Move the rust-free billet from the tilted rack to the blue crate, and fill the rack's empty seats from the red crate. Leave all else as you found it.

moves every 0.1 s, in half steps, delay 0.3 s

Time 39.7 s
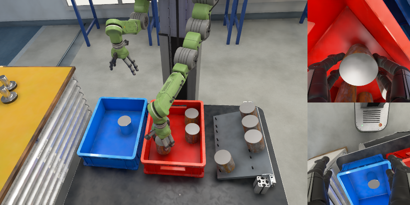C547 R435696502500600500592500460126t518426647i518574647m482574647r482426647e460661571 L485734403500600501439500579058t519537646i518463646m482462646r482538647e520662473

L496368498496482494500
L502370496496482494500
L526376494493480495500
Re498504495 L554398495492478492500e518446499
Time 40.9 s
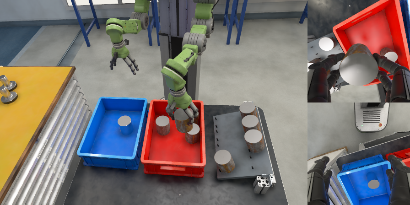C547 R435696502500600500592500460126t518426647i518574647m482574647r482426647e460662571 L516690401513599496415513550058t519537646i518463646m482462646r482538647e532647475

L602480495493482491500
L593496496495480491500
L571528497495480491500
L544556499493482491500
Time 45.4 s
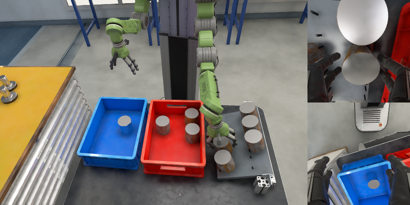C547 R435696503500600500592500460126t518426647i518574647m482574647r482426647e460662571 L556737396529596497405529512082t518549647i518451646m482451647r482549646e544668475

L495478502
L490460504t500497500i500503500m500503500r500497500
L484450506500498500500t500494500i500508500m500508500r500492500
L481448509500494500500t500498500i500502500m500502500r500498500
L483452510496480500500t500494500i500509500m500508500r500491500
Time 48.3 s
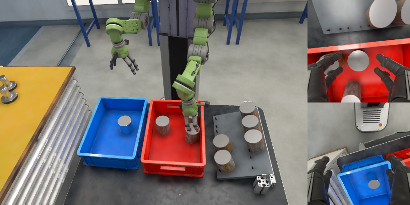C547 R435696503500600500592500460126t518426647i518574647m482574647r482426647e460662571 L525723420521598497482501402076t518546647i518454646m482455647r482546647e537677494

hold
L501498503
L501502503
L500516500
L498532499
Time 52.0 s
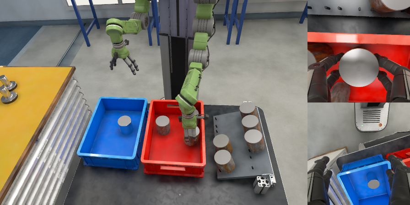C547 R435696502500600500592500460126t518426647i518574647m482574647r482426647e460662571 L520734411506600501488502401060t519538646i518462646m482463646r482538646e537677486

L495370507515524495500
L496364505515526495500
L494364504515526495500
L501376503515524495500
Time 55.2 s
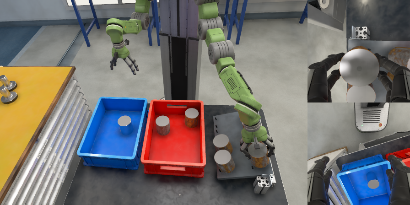C547 R436696502500600500592500460126t518426647i518574647m482574647r482426647e460662571 L586719371530593478406533512060t519539646i518463646m482464647r482538646e557652463

L500504506
L493496506499498497500
L491488505
L491488507
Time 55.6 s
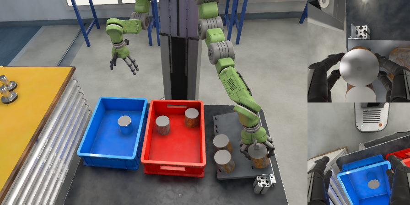C547 R436696502500600500592500460126t518426647i518574647m482574647r482426647e460662571 L587723371531593479407534512060t519539646i518463646m482464647r482538646e557652462

L491488507
L491488507
L493486506
hold
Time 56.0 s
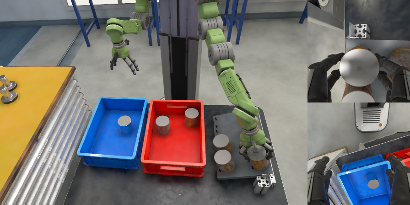C547 R436696503500600500592500460126t518426647i518574647m482574647r482426647e460662571 L587725371532592479407535511060t519539646i518463646m482464647r482538646e556653461

hold
L497496503t499471492i500540486m500539486r500459486
L500496504t500490499i500515498m500514498r500485498
L500494504500502500500t500501500i500499500m500500501r500500501
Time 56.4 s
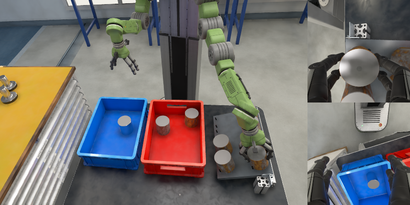C547 R436696503500600500592500460126t518426647i518574647m482574647r482426647e460662571 L587726371532592479407535511060t519539646i518463646m482464647r482538646e556653461

Lt500501500i500499500m500499500r500501500
Lt500501500i500498500m500498500r500501500
L498506510t500501500i500497500m500498499r500498499
Lt500505500i500493500m500494500r500501500
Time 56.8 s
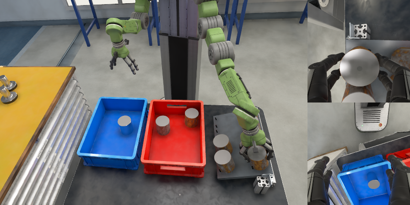C547 R435696503500600500592500460126t518426647i518574647m482574647r482426647e460662571 L587724370532592478407535512063t519542646i518462647m482462647r482543647e557652460

Lt499506500i500493500m500492500r500502500
Lr500502500
Lt499501500m500497500
Lr500500499
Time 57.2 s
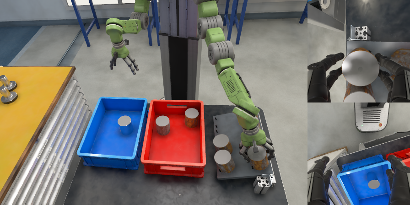C547 R435696503500600500592500460126t518426647i518574647m482574647r482426647e460662571 L587724370532592477407535512073t519546646i518457647m482457647r482546647e557652460

hold
Lt500499500
Lr500500501
L498498506r500500501
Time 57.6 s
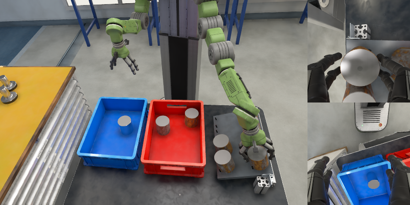C547 R435696503500600500592500460126t518426647i518574647m482574647r482426647e460662571 L587725371532592478407535512076t518547646i518454647m482454647r482546646e557652460

L497498507
L496498505
hold
hold
hold
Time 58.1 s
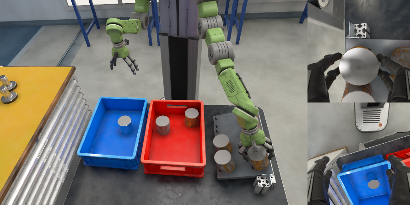C547 R435696503500600500592500460126t518426647i518574647m482574647r482426647e460662571 L587725372532592478407535512076t518546646i518454647m482454647r482546647e557653461

L494480504
L487460505
L474442511504506500500
L464436519513512501500t500503501i500497500m500497500r500503500
L448448541519516501500
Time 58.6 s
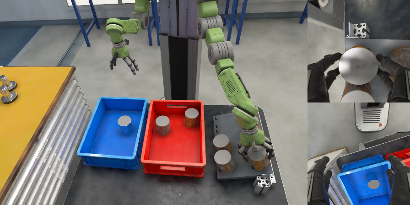C547 R435696503500600500592500460126t518426647i518574647m482574647r482426647e460662571 L586723372532592478407535512076t518546646i518454647m482454647r482546647e556652462

L433468561522518500500t500502500
L427488576522518500500
L427498580521518502500
L428506583521518502500
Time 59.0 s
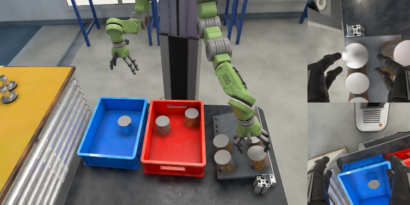C547 R435696503500600500592500460126t518426647i518574647m482574647r482426647e460662571 L577712378530594484409533524081t518549647i518452647m482452647r482548647e552650467

L428506583522518500500
L428506583522518500500
L427506580522518500500
L427508580522518500500
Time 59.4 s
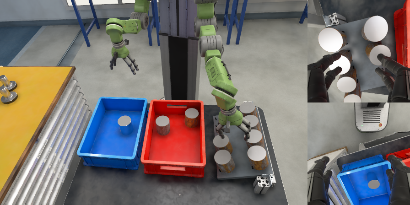C547 R435696503500600500592500460126t518426647i518574647m482574647r482426647e460662571 L561712395528596493413528541081t518549647i518452647m482451647r482549647e546653478

L428508583521518502500
L428508583523518503500
L428508583523518501500
L427508580522518500500
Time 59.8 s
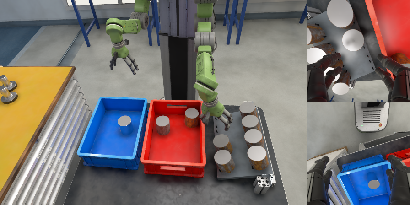C547 R435696503500600500592500460126t518426647i518574647m482574647r482426647e460662571 L546713412527596502420522556081t518549647i518452647m482451647r482549647e541653489

L430512579521516502500e482500527
L434528574521518502500e483508519
L442544565521518502500e483514510
L461548547519514501500
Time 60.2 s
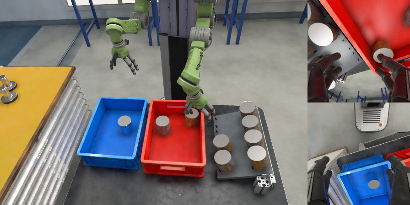C547 R435696503500600500592500460126t518426647i518574647m482574647r482426647e460662571 L531715430528595512428512569081t518549647i518452647m482451647r482549647e537652496

L478542526513510501500
L491524511
L498508504502502501500
hold
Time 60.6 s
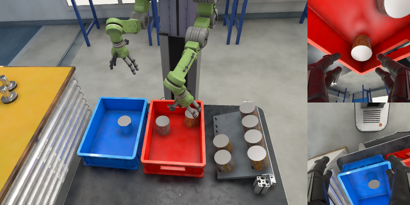C547 R435696503500600500592500460126t518426647i518574647m482574647r482426647e460662571 L520723442530593522437502578081t518549647i518452647m482451647r482549647e534655497

hold
L501498503
hold
L502498501
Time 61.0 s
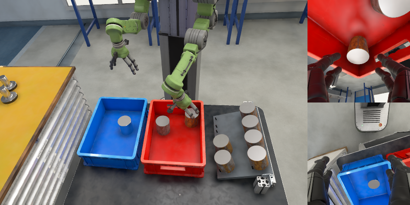C547 R435696503500600500592500460126t518426647i518574647m482574647r482426647e460662571 L520726443530593523438500579081t518549647i518452647m482451647r482549647e534655497

L503498499
L503498499
hold
hold
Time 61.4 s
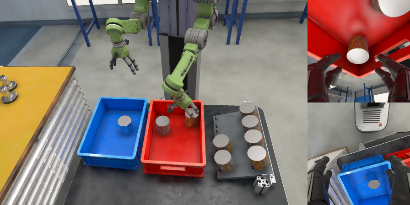C547 R435696503500600500592500460126t518426647i518574647m482574647r482426647e460662571 L520725443530593523438500579081t518549647i518452647m482451647r482549647e534655497

L501516503
L503536503
L508548506
L510552506
L508548508499500502500
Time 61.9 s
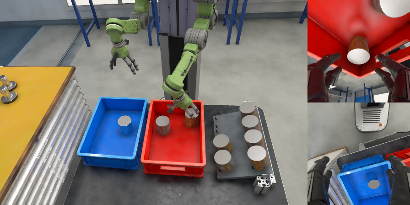C547 R435696503500600500592500460126t518426647i518574647m482574647r482426647e460662571 L520728443530593523438500579081t518549647i518452647m482451647r482549647e534657497

L508538508
L506530507
L504524506
L503514503
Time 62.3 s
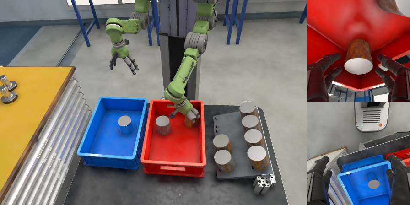C547 R435696503500600500592500460126t518426647i518574647m482574647r482426647e460662571 L522739444529593523438500579081t518549647i518452647m482451647r482549647e535662497

hold
hold
Lt500496500i500502500m500502500r500498500
Lt500491500i500508500m500507500r500492500
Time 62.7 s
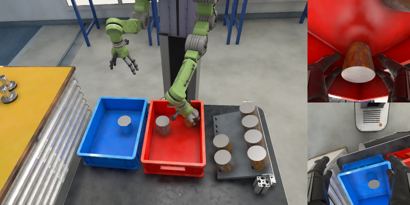C547 R435696503500600500592500460126t518426647i518574647m482574647r482426647e460662571 L522743444529593523438500579081t518549647i518452647m482451647r482549647e535664497

Lt500489500i500511500m500511500r500489500
Lt500501500i500501500m500501500r500499500
Lt500492499i500513498m500514498r500486498
Lt500480496i500530493m500533493r500467493
Lt500465490i500548483m500550483r500450483
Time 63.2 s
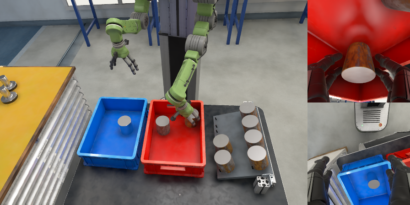C547 R435696503500600500592500460126t518426647i518574647m482574647r482426647e460662571 L522743444529593523438500579065t518540647i518459647m482456647r482544647e535664497

Lt500473491i500537485
Lt500511502i500489502m500505500r500493500
Lt499515503i500486502m500506500r500492500
Lt499517504i500485503m500507500r500491500
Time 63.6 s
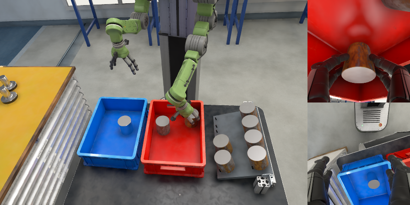C547 R435696503500600500592500460126t518426647i518574647m482574647r482426647e460662571 L522743444529593523438500579037t519526644i518473645m482459647r482543646e535664497

Lt499509501m500510499r500489499
Lt500499500i500499500m500511499r500488499
Li500503499m500512499r500487499
Li500504499m500513499r500486499
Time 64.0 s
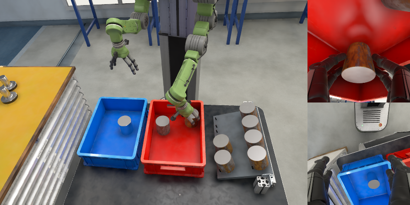C547 R435696503500600500592500460126t518426647i518574647m482574647r482426647e460662571 L522743444529593523438500579064t518540647i518460647m482457647r482543647e535664497

Lt500498500m500514499r500485499
Lm500515498r500484499
Lm500517498r500483498
Lm500518498r500482498
Lm500519497r500481498
